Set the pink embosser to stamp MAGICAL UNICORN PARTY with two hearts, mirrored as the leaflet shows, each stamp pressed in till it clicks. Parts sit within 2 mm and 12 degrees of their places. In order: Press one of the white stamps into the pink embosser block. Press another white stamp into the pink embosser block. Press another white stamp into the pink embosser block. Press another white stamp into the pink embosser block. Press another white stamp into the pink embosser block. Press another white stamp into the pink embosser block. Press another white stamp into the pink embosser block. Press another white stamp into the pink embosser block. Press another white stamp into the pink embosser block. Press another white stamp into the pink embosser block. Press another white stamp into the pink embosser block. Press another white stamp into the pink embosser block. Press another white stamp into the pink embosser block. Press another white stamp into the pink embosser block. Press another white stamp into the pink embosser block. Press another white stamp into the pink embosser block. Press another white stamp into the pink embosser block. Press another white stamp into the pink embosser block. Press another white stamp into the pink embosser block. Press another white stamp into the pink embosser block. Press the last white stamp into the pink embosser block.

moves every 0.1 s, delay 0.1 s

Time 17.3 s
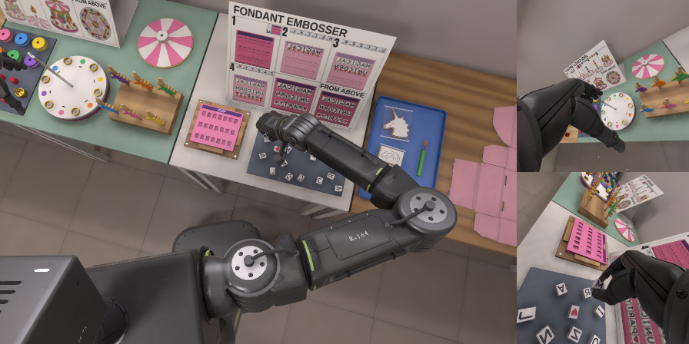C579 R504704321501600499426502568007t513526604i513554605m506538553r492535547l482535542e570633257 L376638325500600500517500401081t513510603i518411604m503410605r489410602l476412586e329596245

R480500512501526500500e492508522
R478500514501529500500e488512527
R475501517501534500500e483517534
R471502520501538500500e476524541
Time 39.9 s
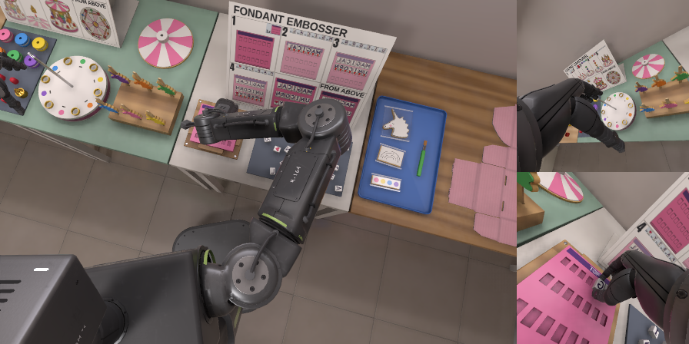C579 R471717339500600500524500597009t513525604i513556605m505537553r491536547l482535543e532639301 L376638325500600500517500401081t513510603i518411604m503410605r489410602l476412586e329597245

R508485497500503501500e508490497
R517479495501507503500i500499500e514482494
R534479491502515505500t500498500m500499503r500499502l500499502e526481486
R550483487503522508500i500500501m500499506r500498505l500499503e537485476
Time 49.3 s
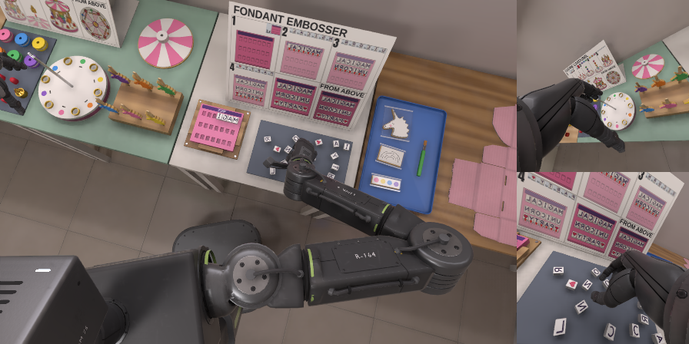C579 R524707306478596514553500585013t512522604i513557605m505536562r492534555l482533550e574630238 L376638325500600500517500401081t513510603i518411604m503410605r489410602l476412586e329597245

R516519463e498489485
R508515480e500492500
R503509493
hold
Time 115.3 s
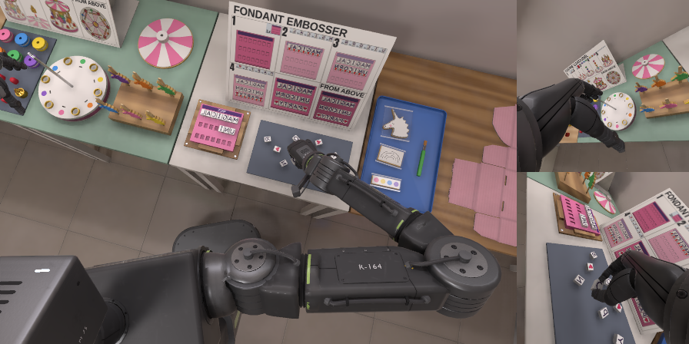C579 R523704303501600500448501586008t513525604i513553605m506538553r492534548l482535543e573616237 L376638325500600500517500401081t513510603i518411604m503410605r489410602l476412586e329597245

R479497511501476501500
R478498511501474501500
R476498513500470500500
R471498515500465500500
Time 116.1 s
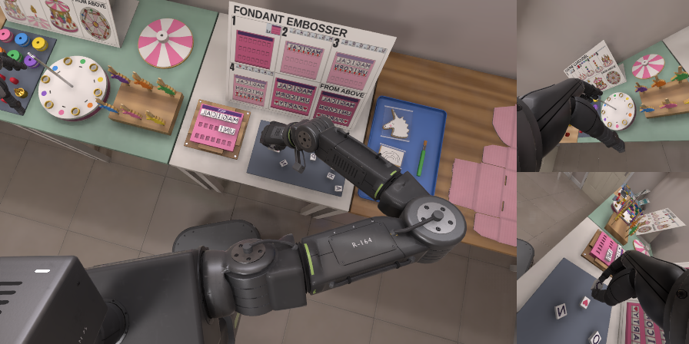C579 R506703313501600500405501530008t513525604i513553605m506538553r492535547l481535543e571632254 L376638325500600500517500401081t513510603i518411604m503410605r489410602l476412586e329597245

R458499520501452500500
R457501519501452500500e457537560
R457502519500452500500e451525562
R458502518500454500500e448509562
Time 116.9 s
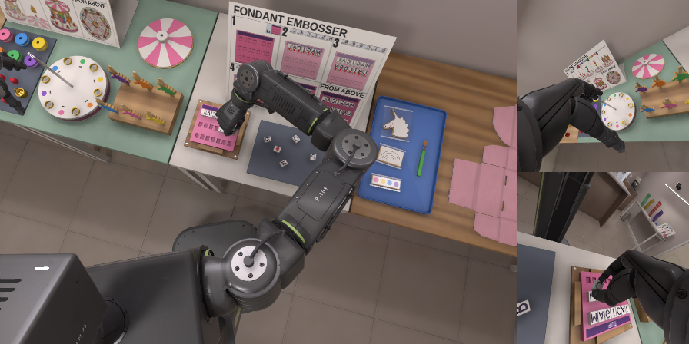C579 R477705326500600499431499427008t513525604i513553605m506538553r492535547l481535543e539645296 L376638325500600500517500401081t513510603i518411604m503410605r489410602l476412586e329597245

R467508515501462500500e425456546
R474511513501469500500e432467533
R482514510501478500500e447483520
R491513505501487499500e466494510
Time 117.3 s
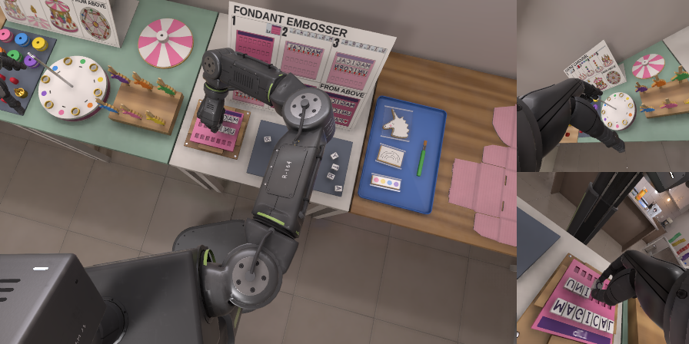C579 R467708330500600499463499407008t513525604i513553605m506538553r491536547l481535542e521635307 L376638325500600500517500401081t513510603i518411604m503410605r489410602l476412586e329597245

R496511501e481499504
Re490500502
R501504499501499500500
R501501499
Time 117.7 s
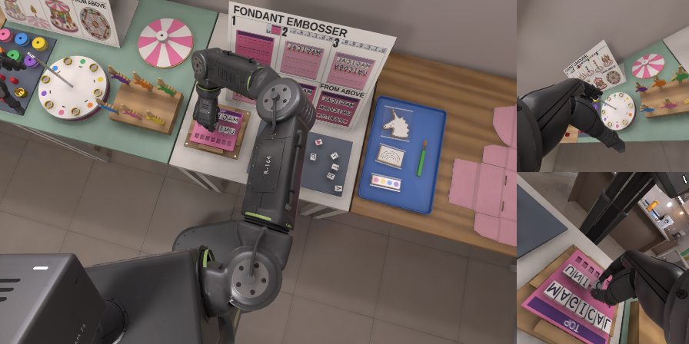C579 R464712332501600499474500403008t514525604i513553605m506538553r491536547l481535542e513633309 L376638325500600500517500401081t513510603i518411604m503410605r489410602l476412586e329597245

hold
hold
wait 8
R502502498
R502504498
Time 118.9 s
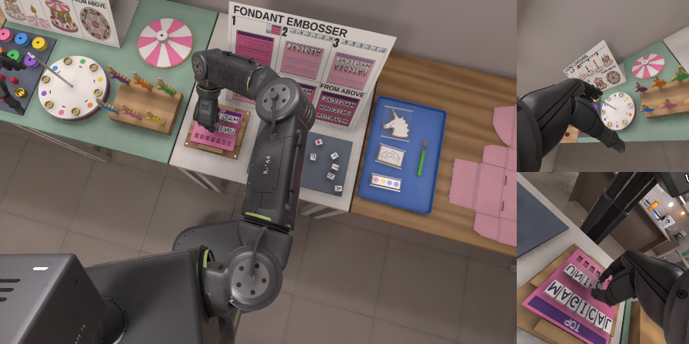C579 R465712332500600500474500403008t514525604i513553605m506538553r491536547l481535542e513633309 L376638325500600500517500401081t513510603i518411604m503410605r489410602l476412586e329597245

R502507498
R501508498
R501508498
R500507499
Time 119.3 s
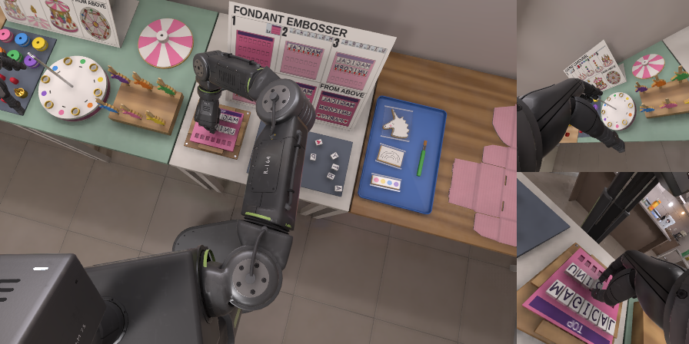C579 R465715331500600500474500403008t514525604i513553605m506538553r491536547l481535542e513635309 L376638325500600500517500401081t513510603i518411604m503410605r489410602l476412586e329597245

R500506499
R500505499
hold
hold
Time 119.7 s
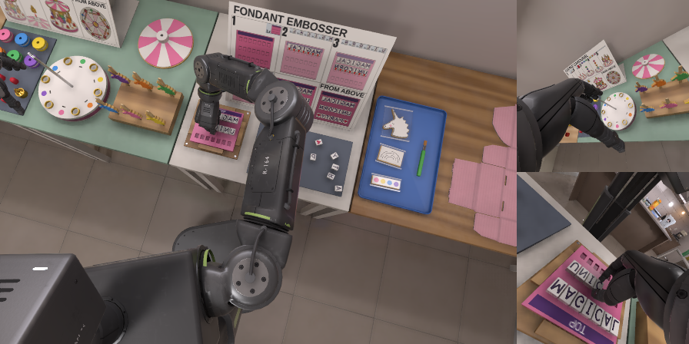C579 R465716331500600500474500403008t514525604i513553605m506538553r491536547l481535542e512636309 L376638325500600500517500401081t513510603i518411604m503410605r489410602l476412586e329597245

hold
Rt501507498i501494498
R501501499t500499500i500499500
R501500499i500501500
R501498499t500498500i500502500
R501496499
R502492498t500499500i500501500
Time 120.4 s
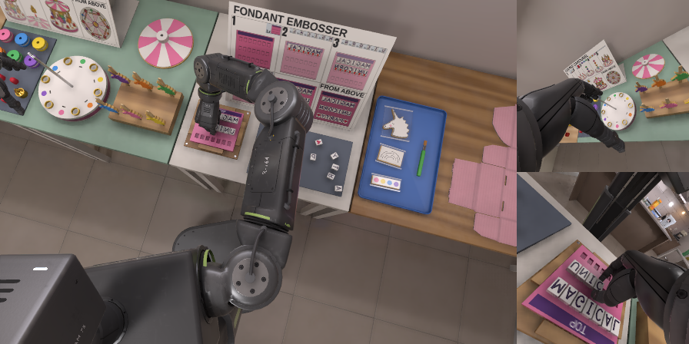C579 R465716332501600500474500403011t513523604i513555605m506538553r491536547l481535542e512636309 L376638325500600500517500401081t513510603i518411604m503410605r489410602l476412586e329597245

R507484497500506501500e513489498
R515478496500514501500e524483496
R527477495500527500500i500501500m500499504r500499503l500500501
R538482494500537500500t500499500m500499506l501498504
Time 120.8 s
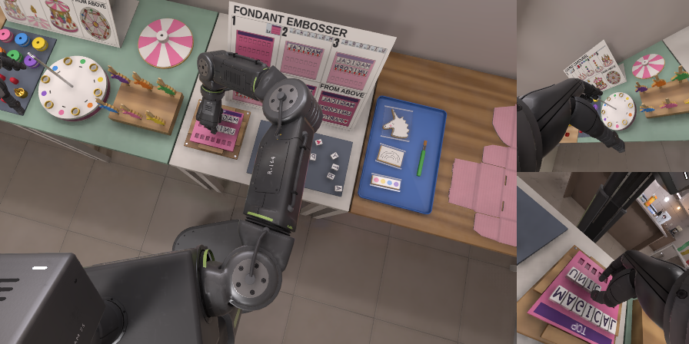C579 R467711331500600500466500406012t513523604i513555605m506538553r491536547l481535543e516632308 L376638325500600500517500401081t513510603i518411604m503410605r489410602l476412586e329597245

R545487492499544500500i500501500m500498506r500498506l500499503
R548490492499547501500m499500505l501499505
R548493491499548501500m499500504r500500503l500499503e566502454
R548495492500548501500m500500502r500500502l501499503e562506449
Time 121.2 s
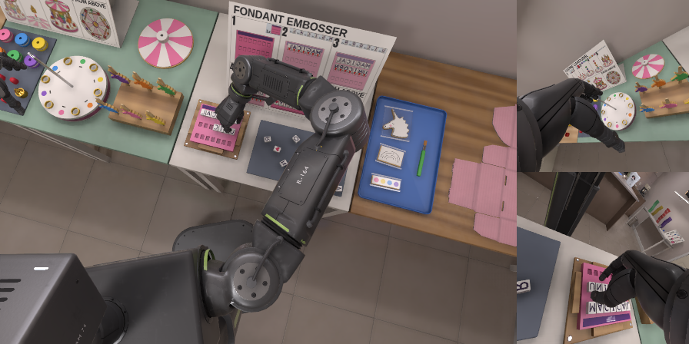C579 R484707329500600500421500439012t513522604i513557605m505536561r491534553l482533548e542628296 L376638325500600500517500401081t513510603i518411604m503410605r489410602l476412586e329597245

R547497492500548500500m500500502r500500502e555506447
R547498492500548500500l500500502e548501446
R547499492500548500500l500500501e541500445
R547500491500547501500e536502443
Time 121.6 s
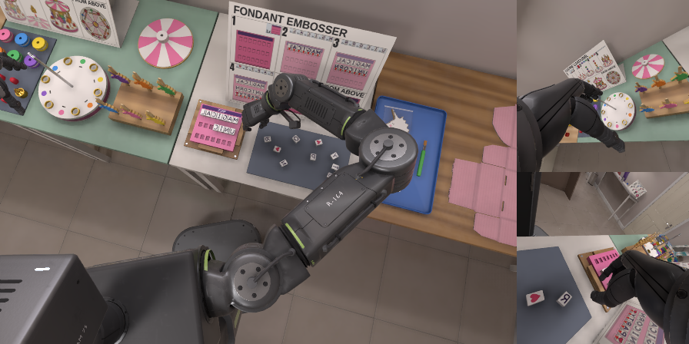C579 R498706327500600500402501483012t513522604i513557605m505536562r491534555l482533550e557629283 L376638325500600500517500401081t513510603i518411604m503410605r489410602l476412586e329597245

R547502491500547501500e530506443
R546503492500547500500
R544505492500545500500
R541507493500543500500
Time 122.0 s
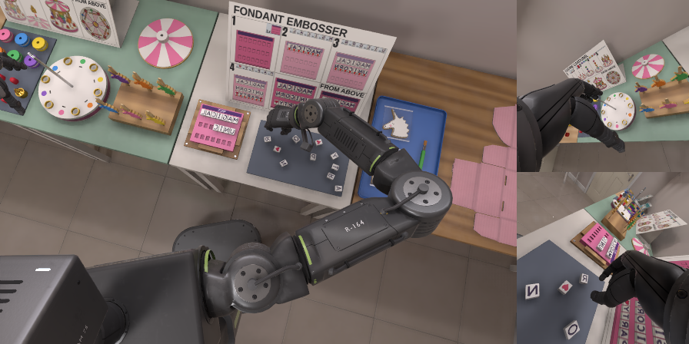C579 R513707325500600500407500536012t513522604i513557605m505536562r491534555l482533550e568630263 L376638325500600500517500401081t513510603i518411604m503410605r489410602l476412586e329597245

R538511493500539500500
R533515494500534500500
R522515496500523500500
R511513497
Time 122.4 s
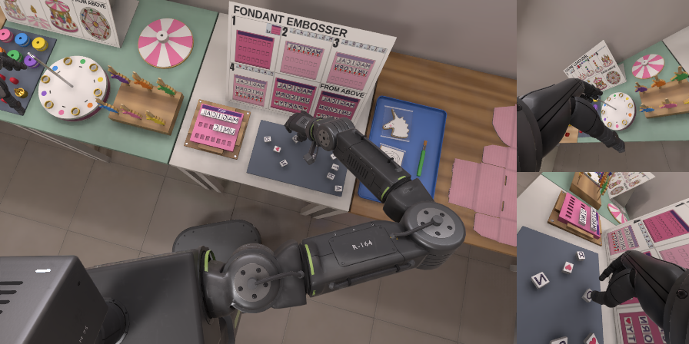C579 R526711323500600500431500572012t513522604i513557605m505536562r491534555l482533550e572632250 L376638325500600500517500401081t513510603i518411604m503410605r489410602l476412586e329597245

hold
R500503499500501500500
hold
hold
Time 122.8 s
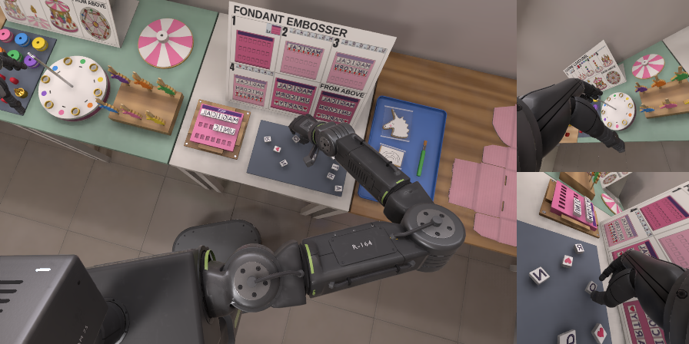C579 R528714323500600500436500577012t513522604i513557605m505536562r491534555l482533550e572632249 L376638325500600500517500401081t513510603i518411604m503410605r489410602l476412586e329597245

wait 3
R499499499
hold
hold
R499499499
hold
hold
R499504499
R499509499
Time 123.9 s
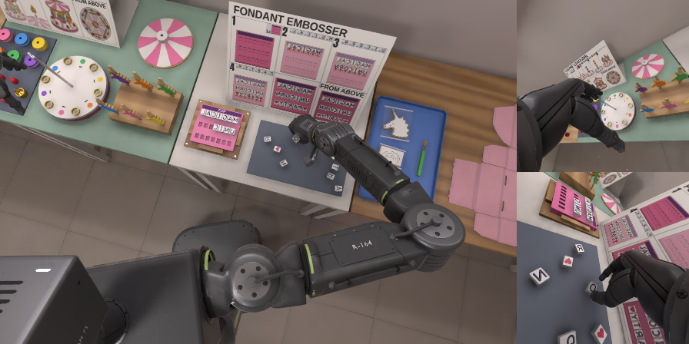C579 R527714323500600500436500577012t513522604i513557605m505536562r491534555l482533550e572632249 L376638325500600500517500401081t513510603i518411604m503410605r489410602l476412586e329597245

R499512499
R499512499
R499509499
R499506499
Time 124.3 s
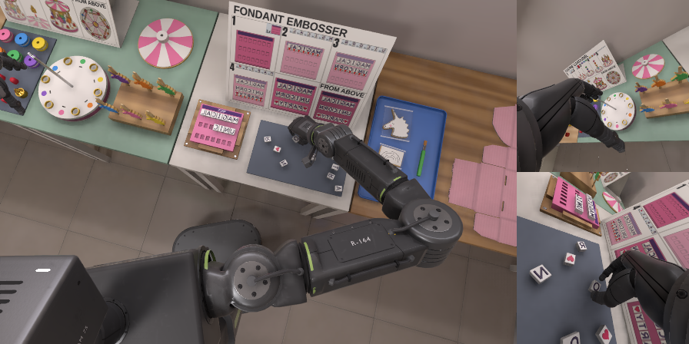C579 R527717323500600500436500577012t513522604i513557605m505536562r491534555l482533550e572632252 L376638325500600500517500401081t513510603i518411604m503410605r489410602l476412586e329597245

hold
hold
hold
Rt500502500i500498500
Rt500504500i500496500
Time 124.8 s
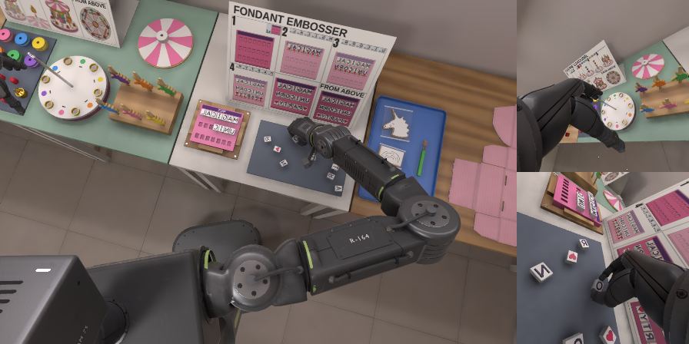C579 R527719323500600500436500577012t513522604i513557605m505536562r491534555l482533550e572632253 L376638325500600500517500401081t513510603i518411604m503410605r489410602l476412586e329597245

R500499499t499504500
Rt499504500i500496500
Rt500502499i500498499
Rt501507498i501493498m500500498r500500499l501500499
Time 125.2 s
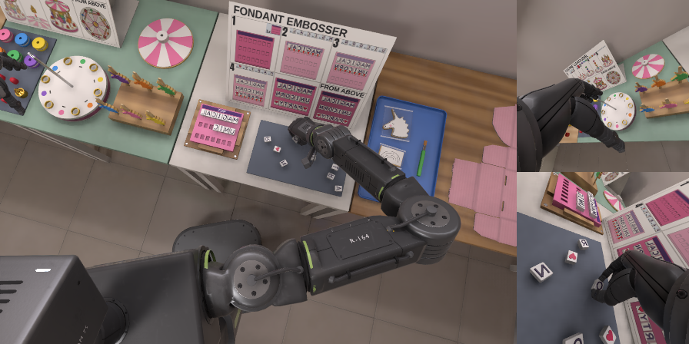C579 R527719323500600500436500577008t513524605i513554606m505536562r491534555l482533550e572632253 L376638325500600500517500401081t513510603i518411604m503410605r489410602l476412586e329597245

Rt502511496i502488496m500500497r500500497l501500498
Rt502512496i502488496
Ri502488496m500500497l501500498
R499497499t501512497m500500497r500500498l501500498
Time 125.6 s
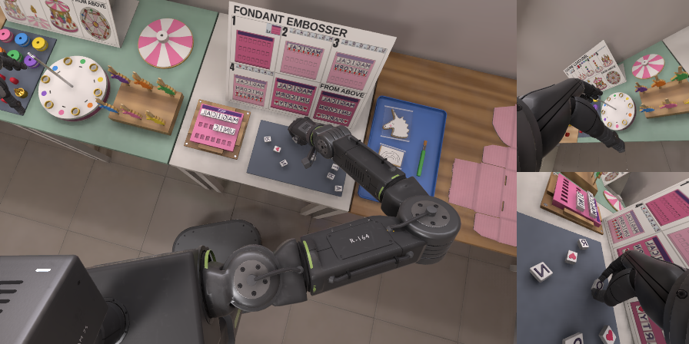C579 R527719323500600500436500577007t513525604i513553605m505536560r491534553l482533548e572632253 L376638325500600500517500401081t513510603i518411604m503410605r489410602l476412586e329597245

R499493499r500500498
R499485499m500500497r500500498l500500498
R497478499501501500500
R489474501501505500500m500500497r500500498l500500498
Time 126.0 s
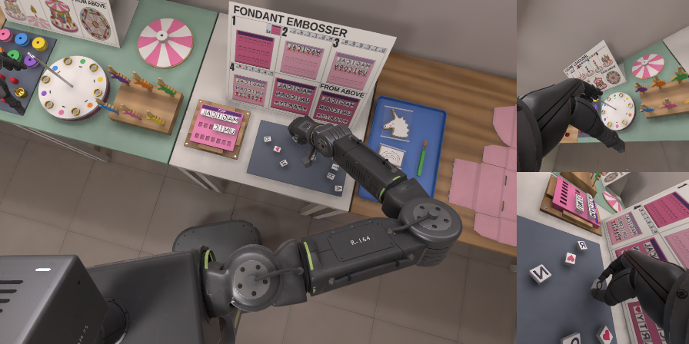C579 R527715323500600500436500577007t513526604i514553605m505536556r491534551l482533546e572632250 L376638325500600500517500401081t513510603i518411604m503410605r489410602l476412586e329597245

R480475502500508500500
R472479503500511500500
R468483504500513500500m500501499r500501498l500501499
R466487505500514500500
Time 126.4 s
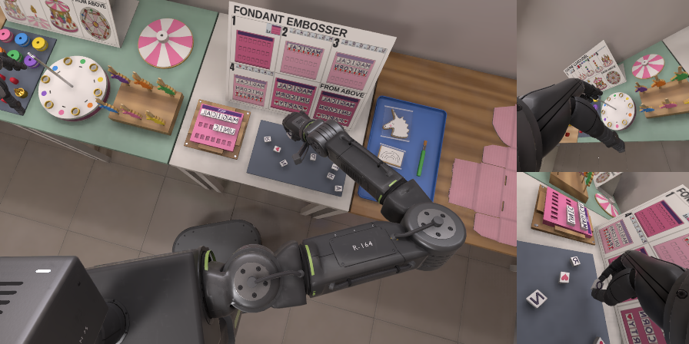C579 R521709324500600500443500582007t513526604i514553605m505536554r492534549l482533544e572631250 L376638325500600500517500401081t513510603i518411604m503410605r489410602l476412586e329597245

R464489505500515500500
R461491505500516500500
R456492506501518501500
R450493507501520501500
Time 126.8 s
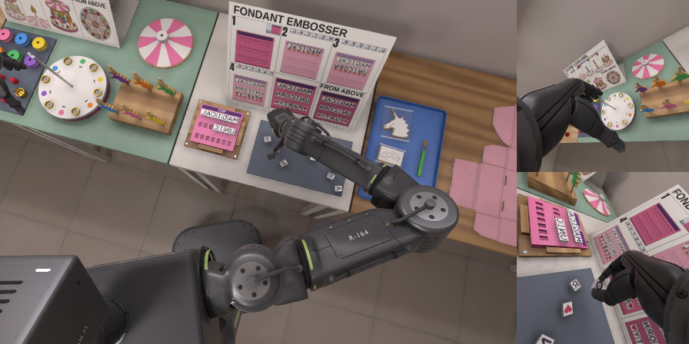C579 R509705326501600499458501591007t513526604i514553605m505537553r492534548l482534544e570631257 L376638325500600500517500401081t513510603i518411604m503410605r489410602l476412586e329597245

R445494508501523501500
R439496509500525500500
R434498509500527500500
R431501510500528500500
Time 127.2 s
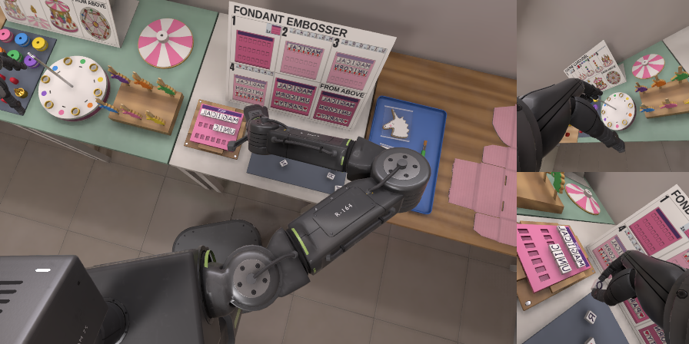C579 R491704329500600500483500599007t513526604i514553605m505537553r492534548l482534544e562632275 L376638325500600500517500401081t513510603i518411604m503410605r489410602l476412586e329597245

R432505509501528500500e425508570
R437509508501526500500e419499562
R445512507501522500500e420487551
R460514504501516500500e436485535
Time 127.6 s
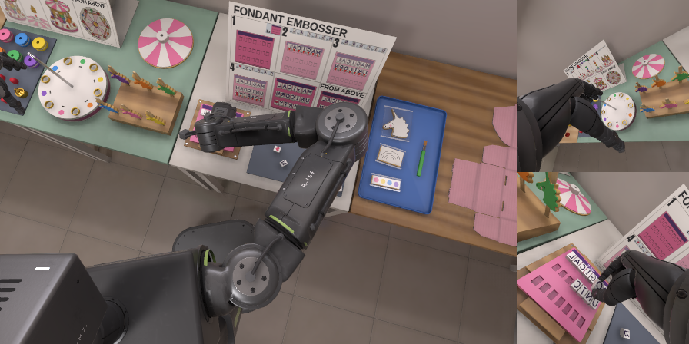C579 R469706332500600500514500599007t513526604i514553605m505537553r492534548l482534544e540635298 L376638325500600500517500401081t513510603i518411604m503410605r489410602l476412586e329597245

R476515502501510500500e452487522
R490513501e473492511
R498509500500502500500e484493506
Re494497502
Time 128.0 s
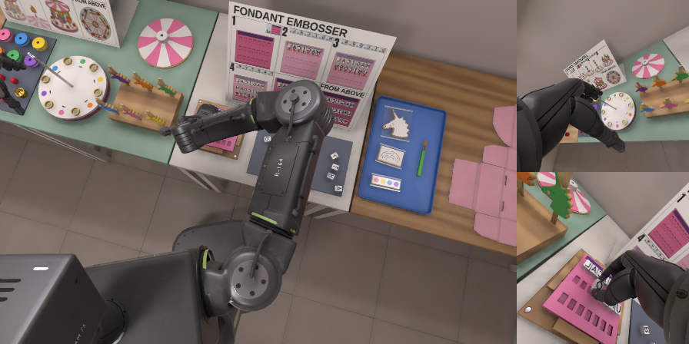C579 R460711333500600501526499597007t513526604i514553605m505537553r492534548l482534544e522631307 L376638325500600500517500401081t513510603i518411604m503410605r489410602l476412586e329597245

R501502499
hold
hold
hold
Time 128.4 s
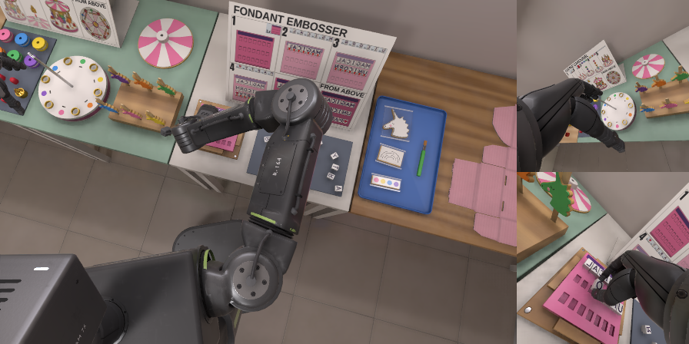C579 R460712333500600500526500597007t513526604i514553605m505537553r492534548l482534544e520630307 L376638325500600500517500401081t513510603i518411604m503410605r489410602l476412586e329597245

hold
hold
R501499499
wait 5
R502502499500501500500e498497501
R503505499500502500500e494496502
R502507499e491496503
R501508499500502500500t502512496m500501499r500501499l500501499e491497503
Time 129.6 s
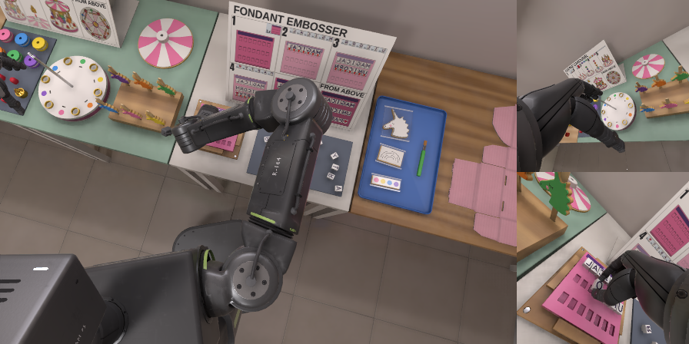C579 R461713333500600500526500596007t513526604i514553605m505537553r492534548l482534544e520630308 L376638325500600500517500401081t513510603i518411604m503410605r489410602l476412586e329597245

R501508499
R501507499
R501506499
R501505499
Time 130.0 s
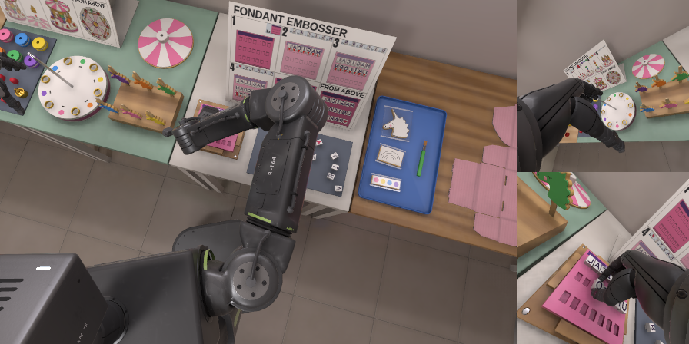C579 R461715333500600500528500596008t514526604i514553605m505538552r492535547l482535543e517629308 L376638325500600500517500401081t513510603i518411604m503410605r489410602l476412586e329597245

hold
R500502499
hold
hold
